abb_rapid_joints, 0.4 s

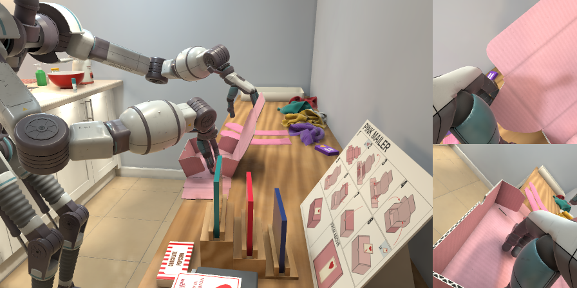R joints 75 30 -62 87 80 -60 -57, 741 10 24, 22 5 -97, -10 99 3, 71, tips 20 12 152, 30 103 154, 6 103 154. L joints 81 43 -55 96 45 -74 39, 833 215 166, -1 1 -100, -100 8 1, 63, tips 21 -16 153, 30 -100 154, 6 -99 155. Torso joints 479. Base. Camera 935 -1097 476, -15 94 -32, 99 16 -1
T_ROB_R: MoveAbsJ [74.6,29.9,-62.1,87.2,80.3,-60.1,-57.2], vmax, fine, tool0;
T_ROB_R: g_MoveTo 70.6;
T_ROB_R: Set_thumb [20.0,12.3,152.5];
T_ROB_R: Set_index [29.8,103.2,154.5];
T_ROB_R: Set_middle [5.8,103.3,154.3];
T_ROB_L: MoveAbsJ [80.8,43.0,-55.4,95.7,44.8,-74.1,39.0], vmax, fine, tool0;
T_ROB_L: g_MoveTo 63.2;
T_ROB_L: Set_thumb [21.5,-16.1,153.1];
T_ROB_L: Set_index [29.8,-100.1,154.4];
T_ROB_L: Set_middle [5.6,-99.2,154.5];
Set_torso [479.4];
Set_base [0.0,0.0,0.0];

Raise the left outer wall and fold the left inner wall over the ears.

T_ROB_R: MoveAbsJ [73.8,29.6,-61.8,85.9,81.3,-59.2,-59.0], vmax, fine, tool0;
T_ROB_R: g_MoveTo 69.5;
T_ROB_R: Set_thumb [21.7,13.6,152.9];
T_ROB_R: Set_index [29.7,103.6,154.6];
T_ROB_R: Set_middle [5.8,103.5,154.3];
T_ROB_L: MoveAbsJ [76.1,48.8,-54.0,109.1,39.0,-73.1,46.7], vmax, fine, tool0;
T_ROB_L: g_MoveTo 39.8;
T_ROB_L: Set_thumb [22.4,-33.5,151.2];
T_ROB_L: Set_index [29.8,-87.5,153.5];
T_ROB_L: Set_middle [5.7,-91.9,153.5];
Set_base [0.0,0.1,0.0];
